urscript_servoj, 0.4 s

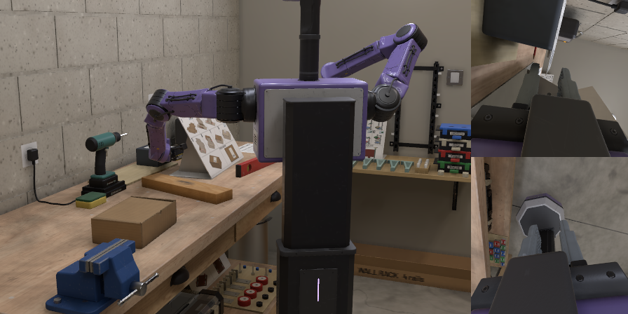R joints 145 33 38 113 -30 -75 71, 452 -166 1092, 0 0 -100, 0 -100 0, 30. L joints 90 54 41 64 113 -40 -69, 716 474 969, 98 -12 -15, 15 -2 99, 30. Torso joints 823. Base. Camera -1812 363 1487, 97 -7 -22, -7 -100 0
servoj([2.5303, 0.5675, 0.6557, 1.9785, -0.5313, -1.3065, 1.2397]) # right
rq_move(174) # right
servoj([1.5731, 0.9424, 0.7170, 1.1115, 1.9691, -0.6991, -1.2023]) # left
rq_move(174) # left
set_torso([0.823])
set_base([0.000, 0.000, 0.0000])

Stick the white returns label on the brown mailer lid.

servoj([1.5591, 0.9228, 0.7252, 1.0883, 1.9862, -0.6932, -1.2077]) # left
rq_move(255) # left
set_base([0.000, 0.000, 0.0001])
